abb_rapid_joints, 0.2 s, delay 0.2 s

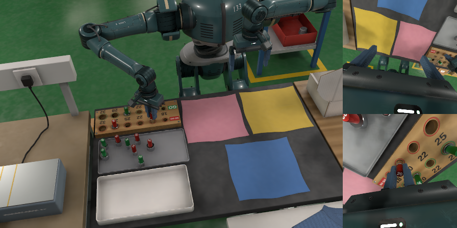R joints 109 81 -121 125 -95 78 -96, 339 -341 62, -1 0 -100, -63 -77 1, 16. L joints 119 17 -91 88 -62 98 -107, 416 23 315, 0 0 -100, 0 -100 0, 110. Torso joints 368. Base. Camera 1358 -334 1097, -70 5 -72, 15 99 -7
T_ROB_R: MoveAbsJ [108.5,80.6,-121.0,125.4,-94.7,78.2,-96.3], vmax, fine, tool0;
T_ROB_R: g_MoveTo 16.3;
T_ROB_L: MoveAbsJ [119.3,17.0,-90.8,88.4,-62.1,98.3,-106.7], vmax, fine, tool0;
T_ROB_L: g_MoveTo 110.0;
Set_torso [367.6];
Set_base [0.0,0.0,0.0];

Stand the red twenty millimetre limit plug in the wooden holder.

T_ROB_R: MoveAbsJ [106.9,80.2,-121.7,124.9,-96.1,76.4,-96.1], vmax, fine, tool0;
T_ROB_R: g_MoveTo 10.4;
Set_base [-0.1,0.0,0.0];
